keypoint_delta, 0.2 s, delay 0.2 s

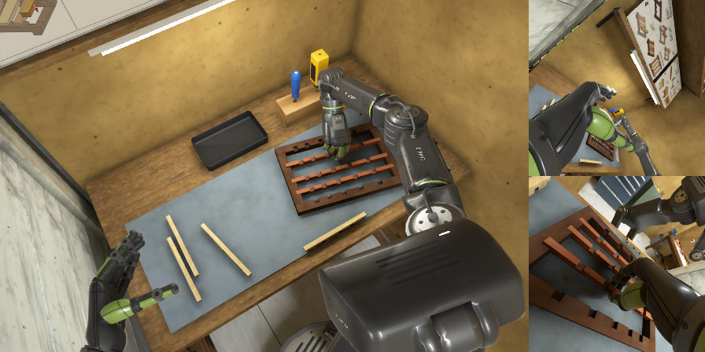R 152 1040 691, -14 99 -8, 28 -4 -96, 7, tips 16 36 124, 24 58 125, 6 58 125, -10 43 56, -22 42 51. L -213 599 202, 75 -8 66, 65 -10 -75, 96, tips 15 12 123, 21 -106 124, 4 -106 125, -13 -107 122, -28 -104 102. Base. Camera 1078, -5 86 51, 100 6 0

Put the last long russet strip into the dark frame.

R501508501500499491496500505t502515495i499494497m499493497r500500500l501500501 L500500500500500500500500500 B500500500
